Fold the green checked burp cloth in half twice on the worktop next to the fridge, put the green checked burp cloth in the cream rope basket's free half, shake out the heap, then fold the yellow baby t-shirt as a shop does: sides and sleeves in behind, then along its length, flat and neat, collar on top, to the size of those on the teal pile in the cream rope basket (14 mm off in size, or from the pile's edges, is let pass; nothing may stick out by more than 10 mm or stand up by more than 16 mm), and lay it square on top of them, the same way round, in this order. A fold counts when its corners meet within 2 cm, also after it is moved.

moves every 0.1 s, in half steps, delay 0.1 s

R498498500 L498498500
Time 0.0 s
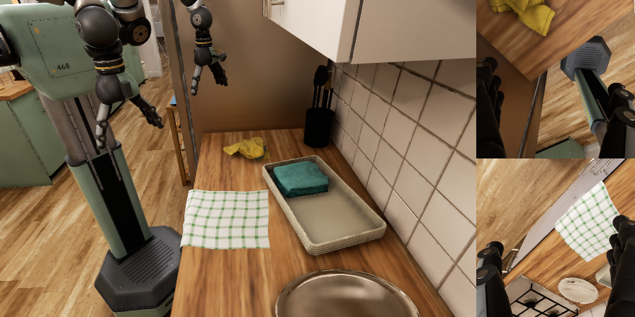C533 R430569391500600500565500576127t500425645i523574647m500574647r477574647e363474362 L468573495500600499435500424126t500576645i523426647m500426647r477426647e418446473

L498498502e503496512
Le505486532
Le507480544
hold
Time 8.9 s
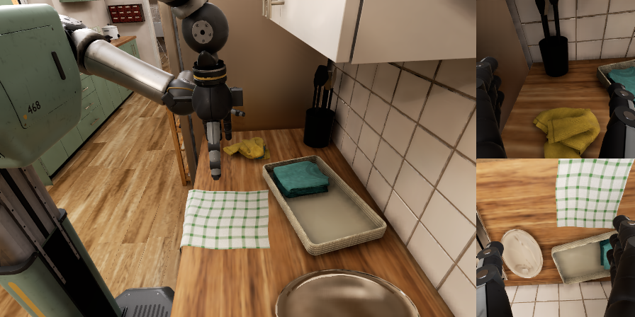C533 R487569364500600500497500600127t500425645i523574647m500574647r477574647e457474298 L497592496597518514511519402126t500576645i523426647m500426647r477426647e459556416

L502490514512508503500
L504486522521512506500
L507484529529516509500
L512480533536520512500
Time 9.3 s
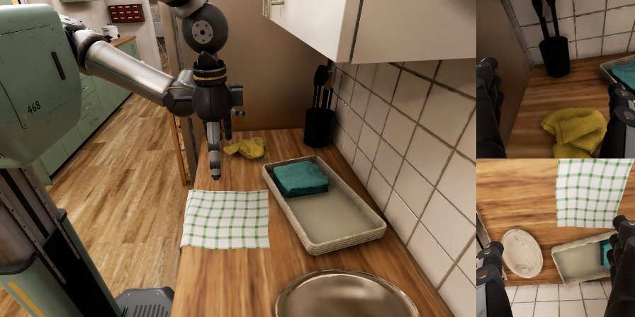C533 R487569364500600500497500600127t500425645i523574647m500574647r477574647e457474298 L498591499598519511505528404126t500576645i523426647m500426647r477426647e458558418

L514476535542524516500
L518476532548530517500e487530530
L523476530553534520500e485530532
L531476525557536524500e481536532
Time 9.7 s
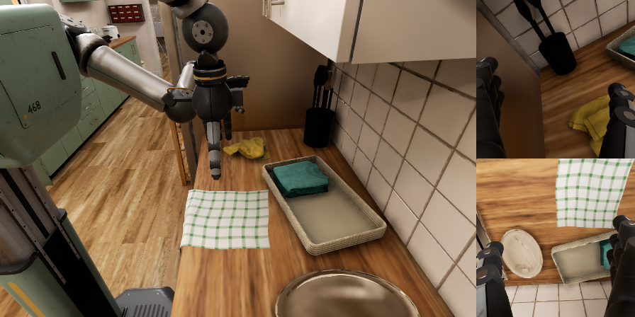C533 R487569364500600500497500600127t500425645i523574647m500574647r477574647e457474298 L502587506596529500483555418126t500576645i523426647m500426647r477426647e455566424

L534480514559538526500e475538531
L537486504562542530500e471540531
L539494492562544532500e467540530
L542506477564548531500e465542530
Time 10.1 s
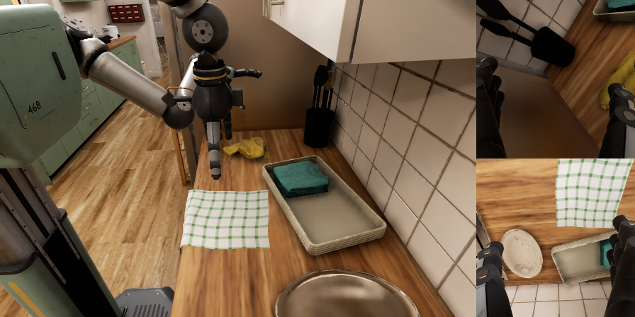C533 R488569364500600500497500600127t500425645i523574647m500574647r477574647e457474298 L509584510586551490450576459126t500576645i523426647m500426647r477426647e449575432

L541518465560548532500e463538528
L537530456558550532500e461536526
L533544448554550532500e460536524
L526554443550548531500e460532524
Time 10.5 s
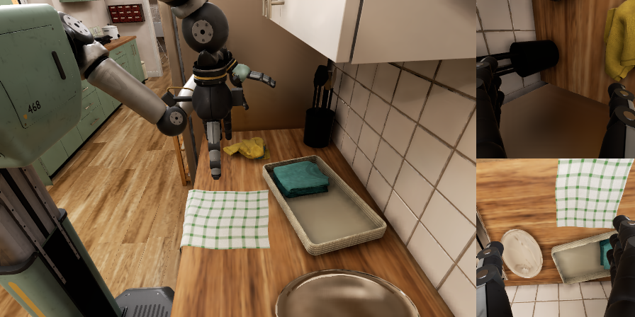C533 R488569364500600500497500600127t500425645i523574647m500574647r477574647e457474298 L518589503565575491427566517126t500576645i523426647m500426647r477426647e440584439

L518562440543546529500e462528522
L508566441537546528500e464524520
L500564446531540525500e470520517
L495560450526534521500e471516513
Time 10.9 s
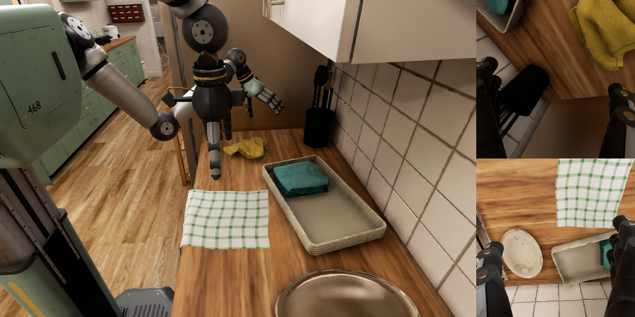C533 R487569364500600500497500600127t500425645i523574647m500574647r477574647e457474298 L522602492543590500429535561126t500576645i523426647m500426647r477426647e431591444

L492552461520528516500
L491542469513522513500
L492526479509516509500
L495512490
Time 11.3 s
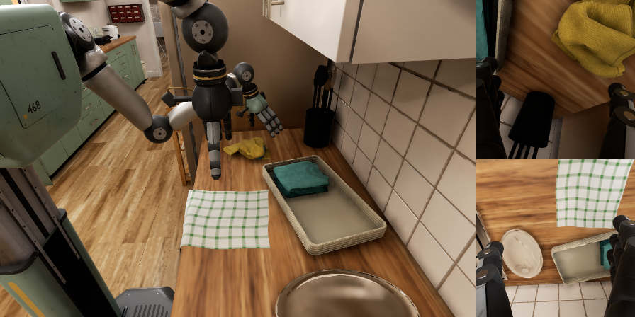C533 R487569364500600500497500600127t500425645i523574647m500574647r477574647e457474298 L521615483531595507441514579126t500576645i523426647m500426647r477426647e425595446

hold
L498498498500500500500
hold
hold
L498496498
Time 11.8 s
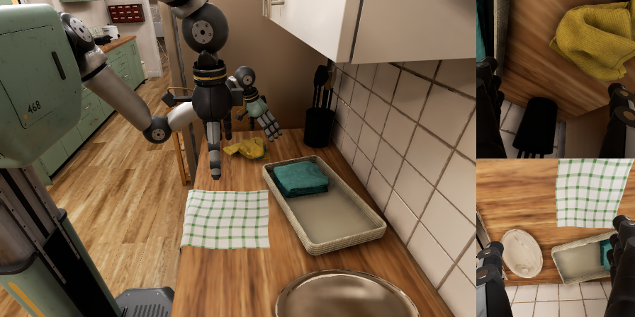C533 R487569364500600500497500600127t500425645i523574647m500574647r477574647e457474298 L520616482529595508443511582126t500576645i523426647m500426647r477426647e424595447

L503492494504506500500
L513484487510516501500
L522474478518526500500
L529464469524538501500
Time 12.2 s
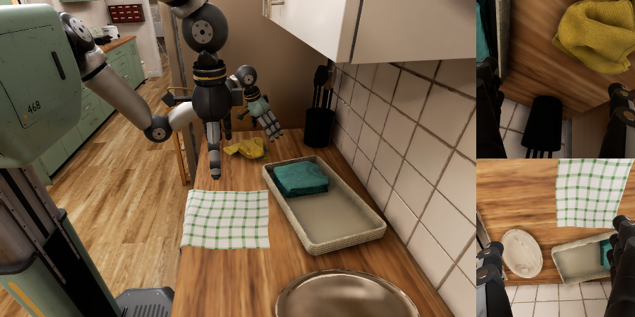C533 R487569364500600500497500600127t500425645i523574647m500574647r477574647e457474298 L523614480530595510450506586126t500576645i523426647m500426647r477426647e425594448

L534458460533548505500
L535456452539556506500
L534458446545564509500
L532462444552570513500
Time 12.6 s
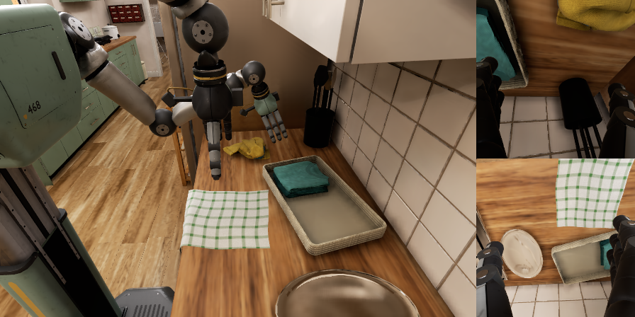C533 R488569364500600500497500600127t500425645i523574647m500574647r477574647e457474298 L530606471533592523486480597126t500576645i523426647m500426647r477426647e429591452

L526468443558574516500
L518476448560574520500
L513482452563574523500
L506494461563570527500e527466527
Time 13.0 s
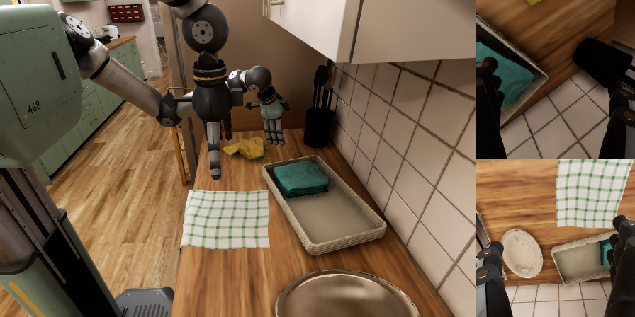C533 R487569364500600500497500600127t500425645i523574647m500574647r477574647e457474298 L536600460539581543540443571126t500576645i523426647m500426647r477426647e434585459

L497504474564564529500e523468526
L492510485564560531500
L489514495562554532500
L486514503556546530500
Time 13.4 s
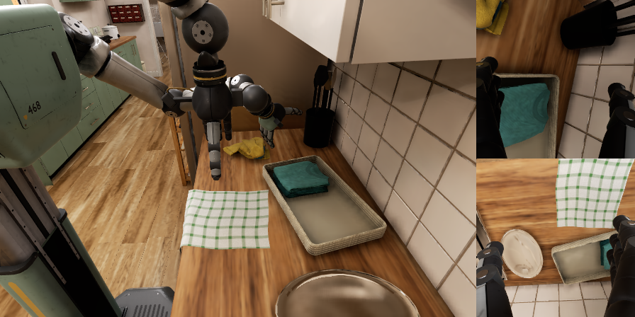C533 R488569364500600500497500600127t500425645i523574647m500574647r477574647e457474298 L537600456547566559576436511126t500576645i523426647m500426647r477426647e438579466

L485516510549540529500
L485516514543534528500
L487512513535524522500
L487508511526518517500
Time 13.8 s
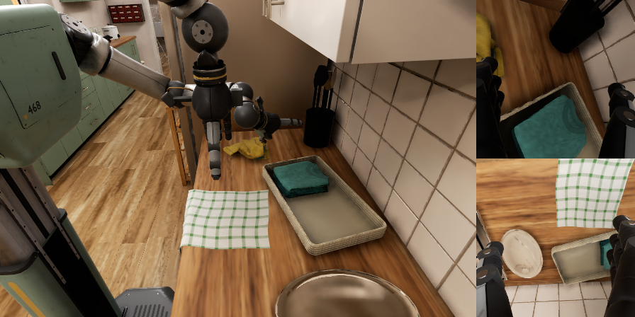C533 R487569364500600500497500600127t500425645i523574647m500574647r477574647e457474298 L534604459552553567584457468126t500576645i523426647m500426647r477426647e439573472

L491504507515510510500
L494500503507504505500
hold
L498498496
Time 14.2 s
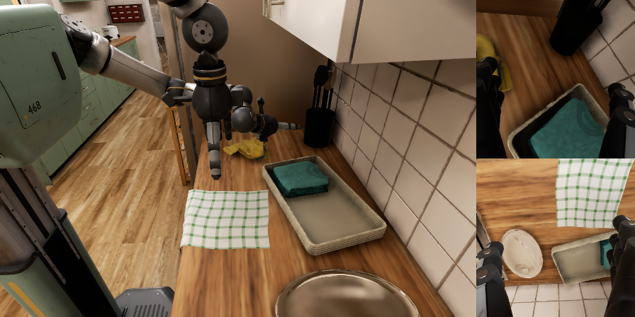C533 R487569364500600500497500600127t500425645i523574647m500574647r477574647e457474298 L533605460553550568585467458126t500576645i523426647m500426647r477426647e440572474

hold
hold
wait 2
L500496496498502498500
L505494487496504496500
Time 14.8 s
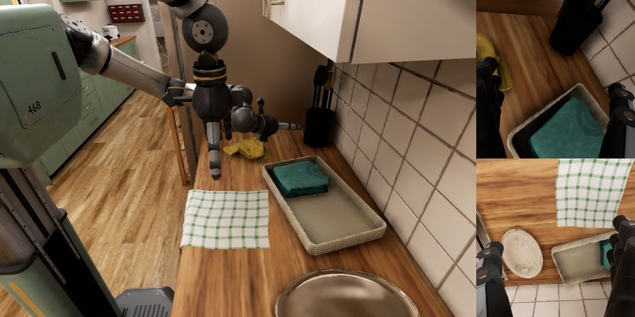C533 R487569364500600500497500600127t500425645i523574647m500574647r477574647e457474298 L533605460553550568585466459126t500576645i523426647m500426647r477426647e440572474

L512492477491508495500
L518492464487512493500
L523492453483514494500
L524492445477518494500e526458501
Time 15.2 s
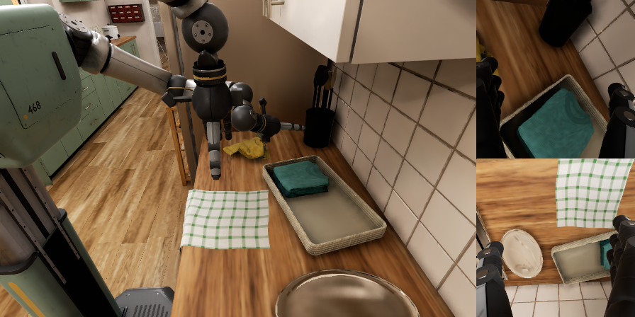C533 R487569364500600500497500600127t500425645i523574647m500574647r477574647e457474298 L537604454560553560580460456126t500576645i523426647m500426647r477426647e442569475

L520492440473520495500e529450505
L515492436472520499500e531444509
L509496433470520503500e529440509
L499500436469518507500e528434513
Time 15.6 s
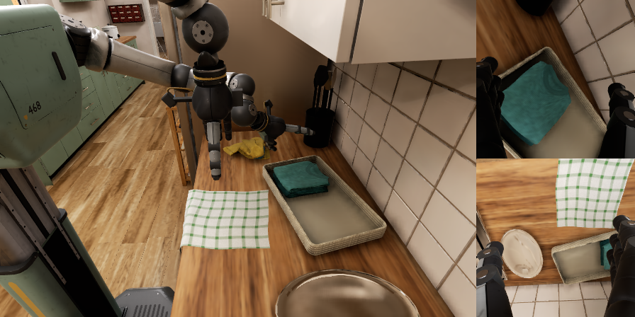C533 R488569364500600500497500600127t500425645i523574647m500574647r477574647e457475298 L542604442568559543573450454126t500576645i523426647m500426647r477426647e447560476

L486506443467516514500e522432516
L473508455470512519500e520430516
L460512466471508525500e516430516
L450514481473504531500e512428517
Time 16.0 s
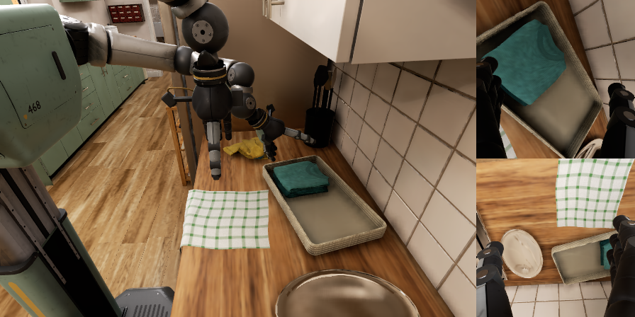C533 R487569364500600500497500600127t500425645i523574647m500574647r477574647e457474298 L539606429565574518573446458126t500576645i523426647m500426647r477426647e452546479

L441514494475498533500e508426515
L433512509478490537500e503432514
L428508520482486538500e500436514
L425504528486484538500e497434512
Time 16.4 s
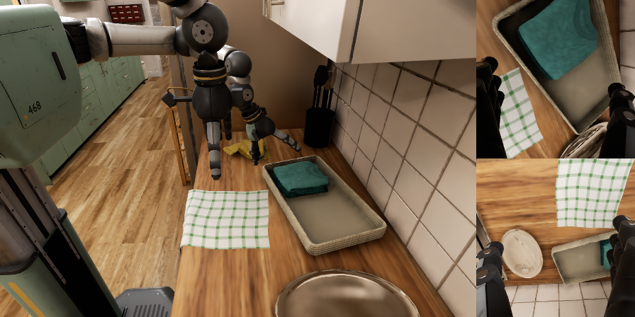C533 R487569364500600500497500600127t500425645i523574647m500574647r477574647e457474298 L525609428544590505586459470126t500576645i523426647m500426647r477426647e453530483

L427500532488480538500e497444510
Re502500504 L429496534490478535500e495452507
L433492533494478533500e494454505
L441490529495480529500e496462500
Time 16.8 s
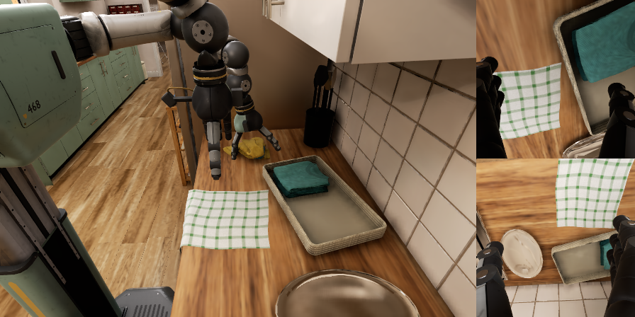C533 R487569364500600500497500600127t500425645i523574647m500574647r477574647e457474298 L510610436519598501597482487126t500576645i523426647m500426647r477426647e451517487

L450488523497482525500e494472505
L458488519498484518500e494478505
L469492513500488514500e498484500
L483494506499494508500e502490496
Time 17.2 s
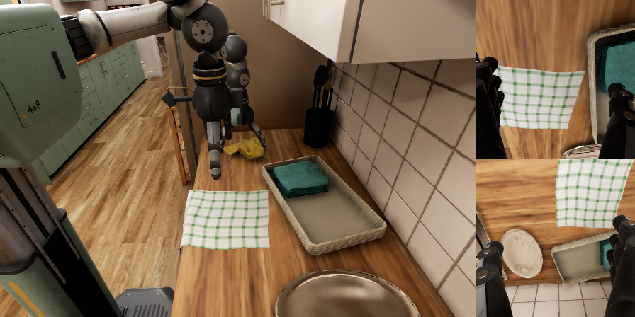C533 R487569364500600500497500600127t500425645i523574647m500574647r477574647e457474298 L499608441503600500600497500126t500576645i523426647m500426647r477426647e449510489

L492496501
hold
hold
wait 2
R498504498500496500500t500501500i500499500m500499500r500499500 L500500496t500498500i500502500m500502500r500502500
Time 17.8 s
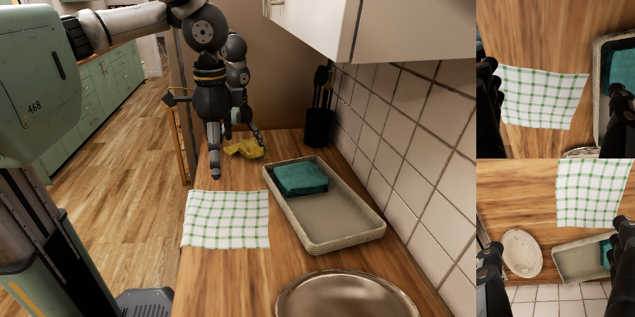C533 R487569364500600500497500600127t500425645i523574647m500574647r477574647e457474298 L498608441500600500600500502126t500576645i523426647m500426647r477426647e449509489

R502508498500492500500t500505500i500495500m500495500r500495500 Lt500495500i500505500m500505500r500505500
R506514499500488500500t500508500i500492500m500492500r500492500 L501502492t500492500i500508500m500508500r500508500
R508520499500484500500t500510500i500490500m500490500r500490500 L505506489t500490500i500510500m500510500r500510500
R510528499500478500500t500510500i500490500m500490500r500490500 L507508487t500490500i500510500m500510500r500510500
